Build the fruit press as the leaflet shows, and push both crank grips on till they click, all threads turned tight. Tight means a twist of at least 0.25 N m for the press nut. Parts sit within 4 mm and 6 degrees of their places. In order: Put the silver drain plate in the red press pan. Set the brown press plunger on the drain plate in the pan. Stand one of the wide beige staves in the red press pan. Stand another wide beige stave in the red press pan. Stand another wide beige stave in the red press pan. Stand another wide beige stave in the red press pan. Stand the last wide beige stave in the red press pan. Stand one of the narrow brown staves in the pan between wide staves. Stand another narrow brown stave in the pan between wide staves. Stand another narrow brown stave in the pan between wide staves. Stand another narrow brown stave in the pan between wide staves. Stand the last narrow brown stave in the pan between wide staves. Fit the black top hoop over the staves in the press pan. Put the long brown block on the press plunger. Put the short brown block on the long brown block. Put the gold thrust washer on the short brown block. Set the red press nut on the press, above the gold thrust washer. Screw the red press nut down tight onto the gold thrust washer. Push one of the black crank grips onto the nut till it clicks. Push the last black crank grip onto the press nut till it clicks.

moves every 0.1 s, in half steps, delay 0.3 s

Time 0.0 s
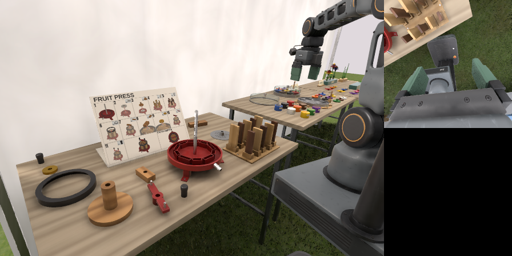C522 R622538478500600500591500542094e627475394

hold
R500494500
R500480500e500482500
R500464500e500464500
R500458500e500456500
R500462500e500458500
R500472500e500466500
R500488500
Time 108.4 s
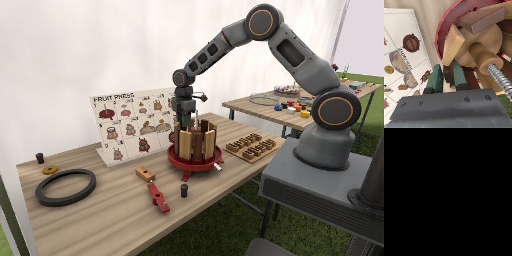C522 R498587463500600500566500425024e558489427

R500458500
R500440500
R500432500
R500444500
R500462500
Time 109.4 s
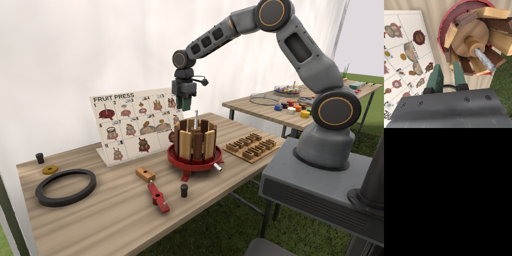C522 R497570463500600500566500425024e563483424

B501500500
B509500503
B522500509
B537501516
B548501521
B554501522
B555501521
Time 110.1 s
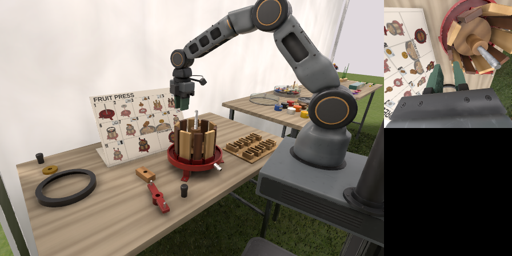C522 R494570465500600500567500426024e559483426

B549501520
B538501516
B525501510
hold
hold
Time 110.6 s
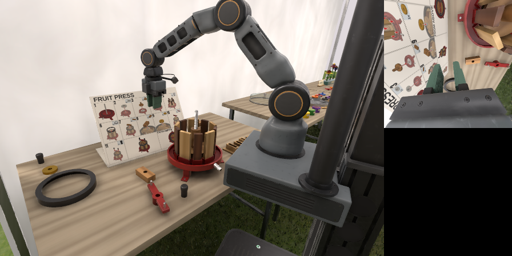C522 R464570470500600500573500431024e533483436

hold
hold
hold
hold
hold
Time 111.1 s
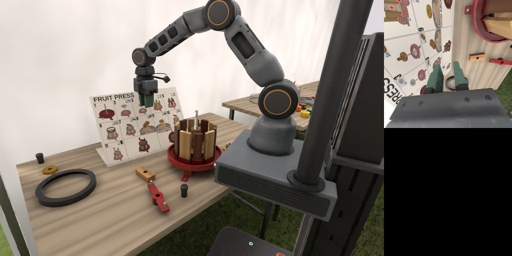C522 R458570470500600500574500432024e527483438

hold
R491512484500494500514
R479526466500486500500
R466542447500476500500
R461552434500470500500
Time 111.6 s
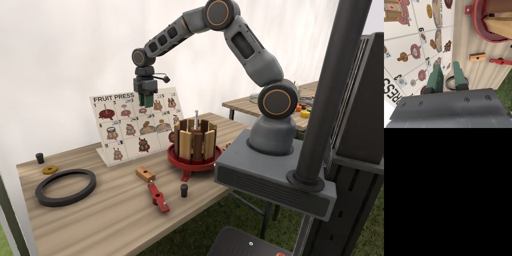C522 R458570470500600500574500432024e527483438

R457556427500468500500
R455556426500468500500
R455556426500468500500
R455556426498470501500
R455558426498470501500
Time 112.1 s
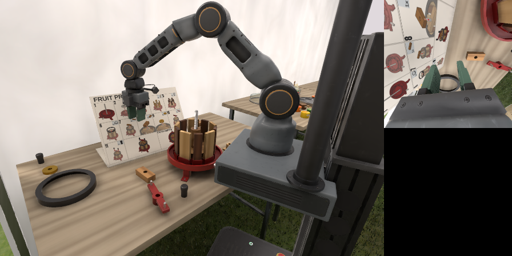C522 R447583453500600500589500453038e516491432

R456558428500468500500
R456556428500468500500
R456556428499468503500
R456556428499468503500
R456556428500468500500
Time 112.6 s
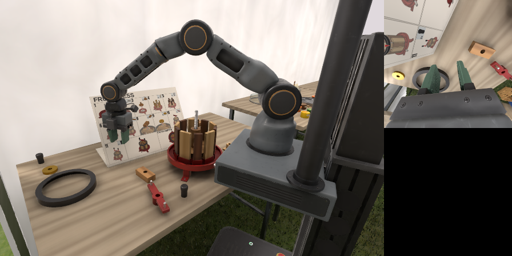C522 R436597435501600500598499479038e507502425

R457552431500472500500
R463546440498474501500
R474534455498480501500
R482524469500486500500
R489512485
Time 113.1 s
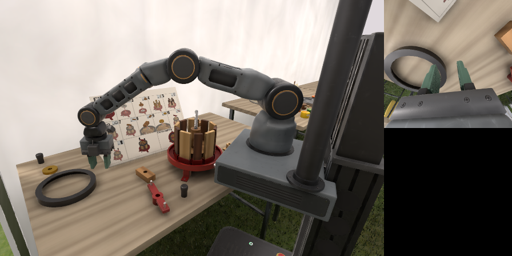C522 R423614414501600500599499511038e497526414

hold
hold
hold
R501510502
R501520502499500503471
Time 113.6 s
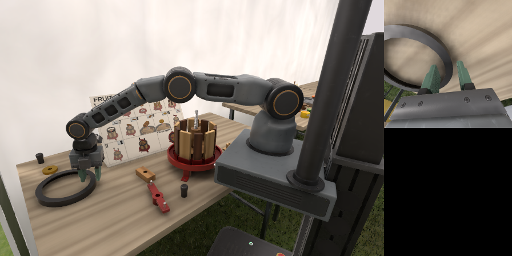C522 R419619408501600500598499520038e496533412

R500524500
R500518500500500500500
R500510500
hold
hold
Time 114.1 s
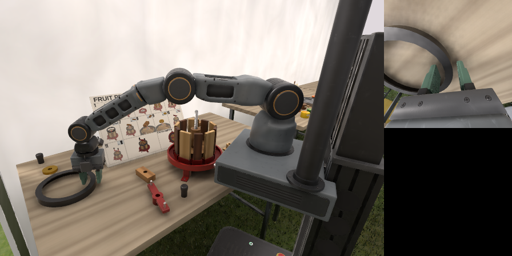C522 R420622408500600499598500520038e496535412

hold
hold
hold
R500476500
R500450500
R498418501499492503500
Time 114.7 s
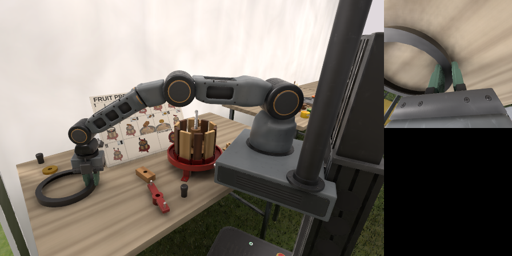C522 R420623408500600500598500520019e496536412

R500396500499484503500
R500388500501478502500
R501390502501474502500
R507392506499474503500
R513392510499474503500
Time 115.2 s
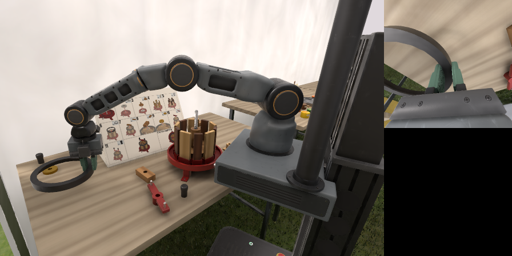C522 R420605408501600500596499528019e497525412

R522394516499474503500
R529398522499474503500
R542406532498474501500
R553414538500474500500
R563426545501474502500
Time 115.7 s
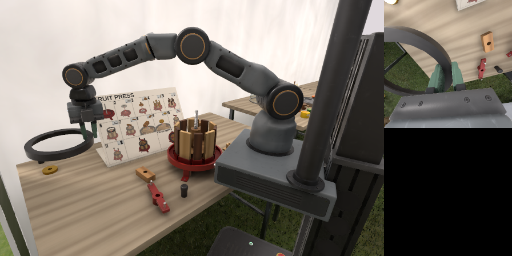C522 R424576411500600500586500552019e504506413

R572438550499474503500
R578452555498474501500
R582462558498474501500
R585472559500474500500
R585480561500472500500
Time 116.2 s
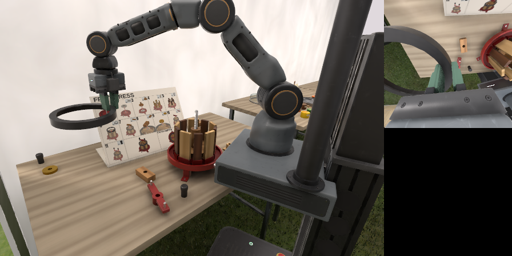C522 R440556422500600500569500572019e520485418

R587490560498472501500
R587496560498474501500
R588500562498474501500
R588504562497474499500
R588508562499474498500
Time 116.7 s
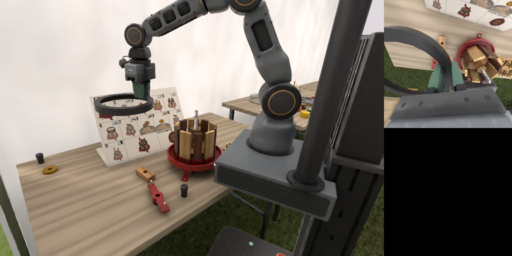C522 R464551438500600500547500588019e540472422

R587514560500474500500
R585520559498474501500
R585528559497474499500
R579542557499474498500
R572554551500474500500
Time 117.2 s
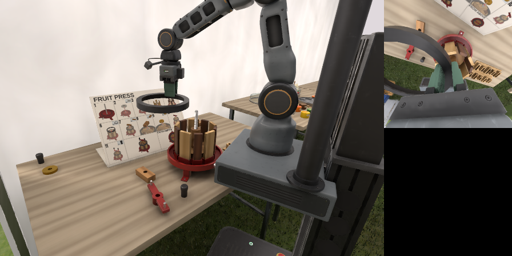C522 R488553455500600500523500597019e556466423

R557566541498476501500
R541570528497478499500
R522560515497482499500
R509544505497488499500
R504522500
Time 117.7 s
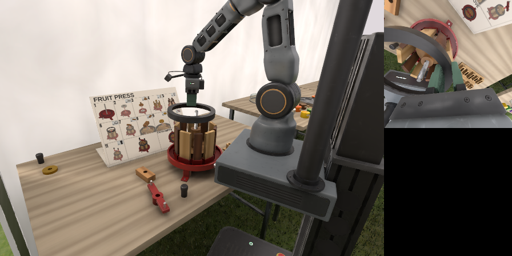C522 R507568468500600500498500600019e561466426

hold
hold
hold
R500506500496500500500
R500516500
R498520501496500500500
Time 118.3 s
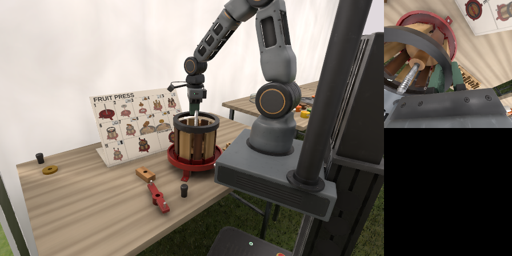C522 R509576469500600500491500600019e556467430

R500518500
R502518499
R502516499
R500510500
hold
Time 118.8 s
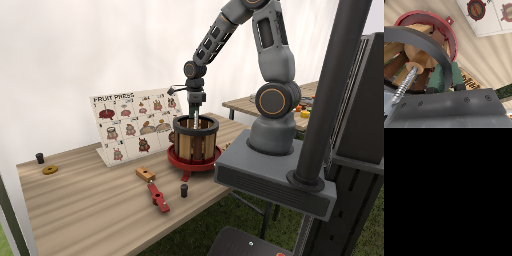C522 R509580469501600498491502600019e554468433

hold
R499500498500500500511
hold
hold
hold
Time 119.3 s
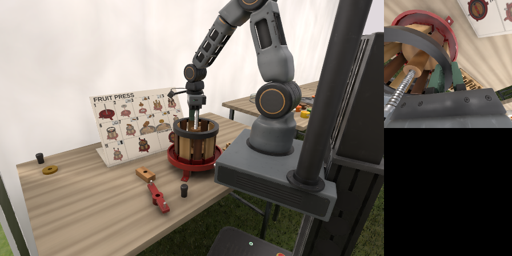C522 R509583470501600498491502600019e552469434

hold
hold
R500478500
R501458502
R501456502
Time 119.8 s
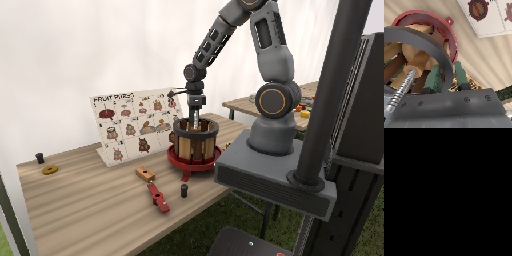C522 R509583469501600498491502600030e552469434

R502466510500498500524
R502476536500496500500
R506486565500494500500
R508492590499492498500
R510494603500490500500
